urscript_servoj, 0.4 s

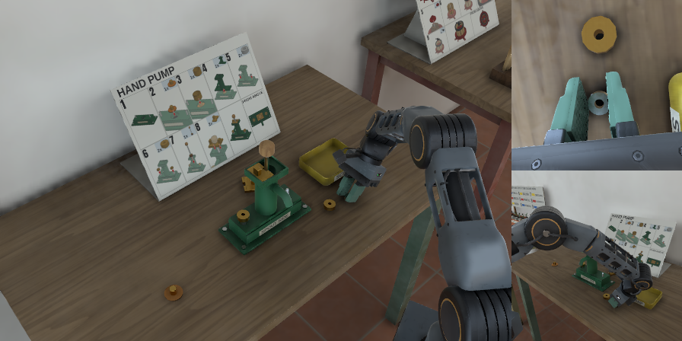R joints 57 60 71 28 71 -139, 407 -379 22, 20 50 -84, 93 -37 0, 21. Torso joints 484. Camera 161 577 1009, 34 -64 -69, -88 -47 0
servoj([0.9912, 1.0438, 1.2456, 0.4864, 1.2448, -2.4325])
rq_move(199)
set_torso([0.484])

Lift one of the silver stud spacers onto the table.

servoj([0.9957, 1.0350, 1.2408, 0.4825, 1.2581, -2.4290])
rq_move(142)
